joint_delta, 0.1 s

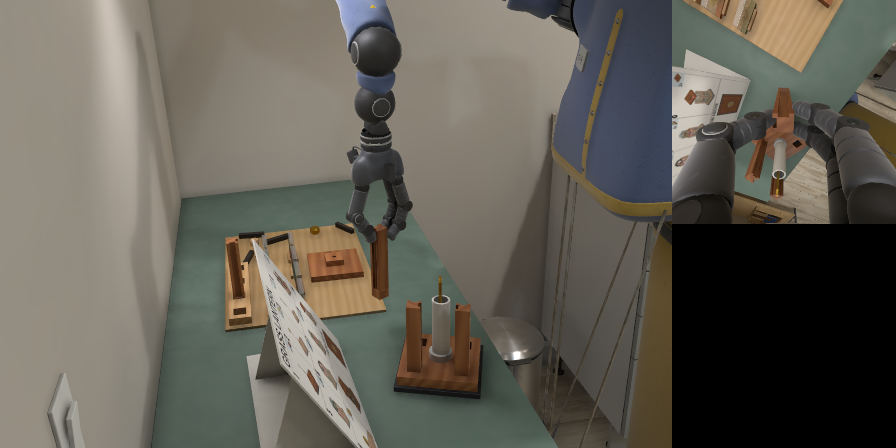R joints 112 18 -120 125 -60 4 -17, 566 -11 234, 1 0 -100, -87 -49 0, 18, tips 0 -21 176, 15 20 177, -15 20 177. Torso joints 877. Base. Camera 707 1293 850, -4 -91 -41, -100 7 -6

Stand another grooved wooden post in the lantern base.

R499456514524512493407485t500512495i500489496m500490496 B500500500
